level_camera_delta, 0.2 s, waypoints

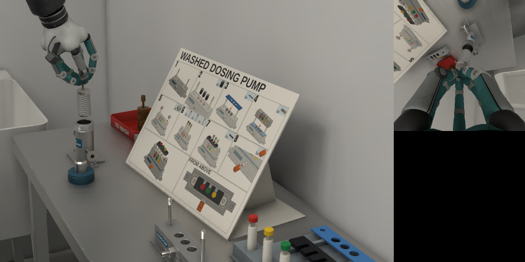R -256 414 1450, 27 91 32, -54 -13 83, 7, tips 0 -12 146, 12 -4 147, 7 9 146, -7 10 146, -12 -4 146. Camera 621, 1 35 94, 100 -2 0

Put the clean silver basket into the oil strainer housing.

R500511500497500503493t500509495i488504493m493492494r506489493l510505494
